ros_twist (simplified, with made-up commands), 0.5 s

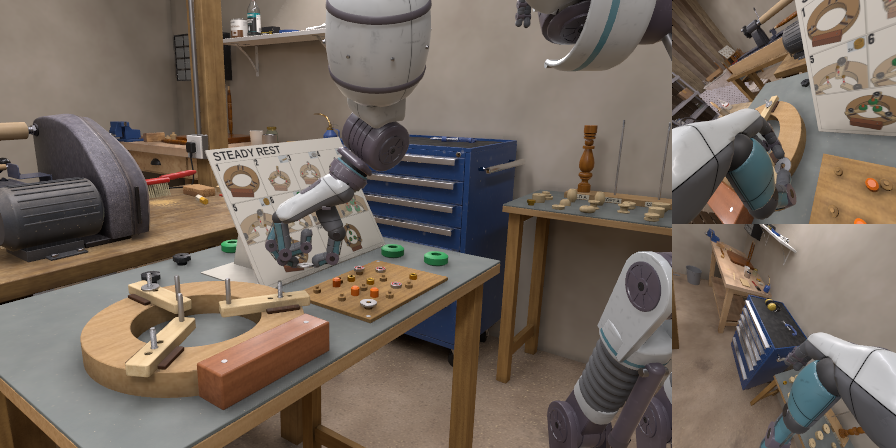R 599 53 573, 0 0 -100, 100 0 0, 119, tips 21 -14 152, 30 130 154, 6 130 155. L -31 674 82, 0 0 -100, 1 -100 0, 10, tips 24 -36 133, 27 -78 135, 9 -55 82. Base. Camera -887 663 373, 97 -5 -24, -5 -100 0

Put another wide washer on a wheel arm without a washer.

right_twist: {linear: {x: 0.000, y: 0.000, z: 0.000}, angular: {x: 0.00, y: 0.00, z: 0.00}}
right_gripper: {position: 0.119}
right_thumb: {thumb_x: 0.000, thumb_y: 0.000, thumb_z: 0.000}
right_index: {index_x: 0.000, index_y: 0.000, index_z: 0.000}
right_middle: {middle_x: 0.000, middle_y: 0.000, middle_z: 0.000}
left_twist: {linear: {x: -0.136, y: 0.174, z: 0.057}, angular: {x: 0.00, y: 0.00, z: 0.45}}
left_gripper: {position: 0.006}
left_thumb: {thumb_x: 0.000, thumb_y: 0.000, thumb_z: 0.000}
left_index: {index_x: 0.000, index_y: 0.000, index_z: 0.000}
left_middle: {middle_x: 0.000, middle_y: 0.000, middle_z: 0.000}
cmd_vel: {linear: {x: 0.000, y: 0.000}, angular: {z: 0.000}}
